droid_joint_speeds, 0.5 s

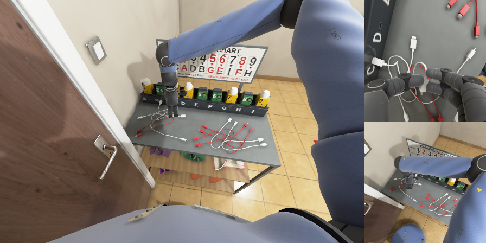R joints 104 11 -115 105 -66 7 -7, 682 74 94, 1 -1 -100, -99 -15 0, 3, tips 0 -14 158, 15 10 160, -15 13 161. Torso joints 701. Base. Camera 133 0 709, 62 2 -79, 3 -100 0

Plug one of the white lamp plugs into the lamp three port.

[-0.07, -0.02, 0.10, -0.16, -0.11, 0.03, 1.54, 1.00, 0.000, 0.000, 0.000, 0.000, 0.000, 0.000, 0.000, 0.000, 0.000, 0.001, 0.000, 0.000, 0.000]
